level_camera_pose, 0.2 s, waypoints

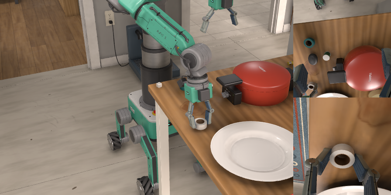R 138 730 1027, 6 98 -17, 93 0 36, 41. L 240 542 1347, 0 100 0, 90 0 43, 116. Camera 750, -2 52 85, 100 5 0
R535683507506598483593500536041 L560635587500600500590500543116

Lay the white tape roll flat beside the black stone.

R535677510506598483593500536028
